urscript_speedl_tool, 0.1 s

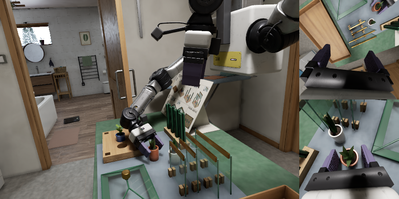R -17 387 663, 57 57 -59, -72 0 -69, 62. L 103 77 457, -15 99 4, 35 2 94, 94. Camera 450, -2 26 96, 100 9 0

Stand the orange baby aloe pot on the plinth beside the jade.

speedl(in_tool([0.000, 0.000, 0.000, 0.00, 0.00, 0.00]), a=5) # right
rq_move(196) # right
speedl(in_tool([0.000, 0.000, 0.000, 0.00, 0.00, 0.00]), a=5) # left
rq_move(0) # left
